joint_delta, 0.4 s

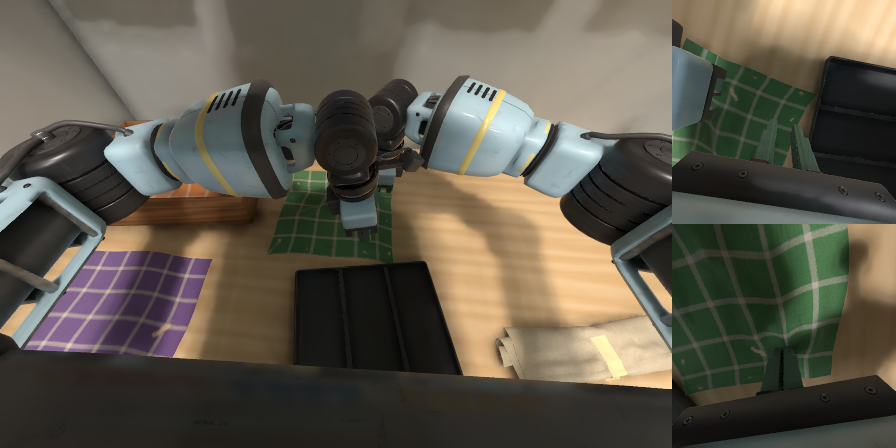R joints 115 16 -89 76 84 -88 -29, 581 -64 13, 0 0 -100, 100 -3 0, 2. L joints 114 15 -82 103 82 -86 1, 455 -35 62, 3 -20 -98, -100 -8 -2, 20. Torso joints 339. Base. Head 3 55. Camera 207 4 429, 57 3 -82, 5 -100 0

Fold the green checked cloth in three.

R496500497497497503498503 L476447488515471540589497 T501 B500500500 E500500
